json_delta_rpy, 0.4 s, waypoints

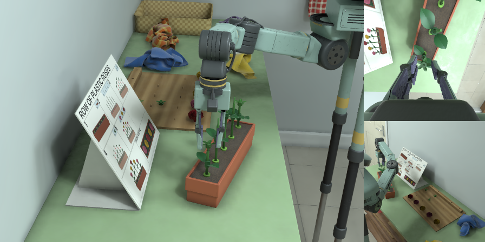R 595 538 176, 0 0 -100, -100 -1 0, 33. Base. Camera 603 1711 806, 5 -89 -44, -100 -7 3

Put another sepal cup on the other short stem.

{"arm": {"position": {"x": 0.0, "y": -0.1, "z": -9.2}, "rotation": {"roll": 0.1, "pitch": 0.1, "yaw": -0.1}, "grip": 0.37}}
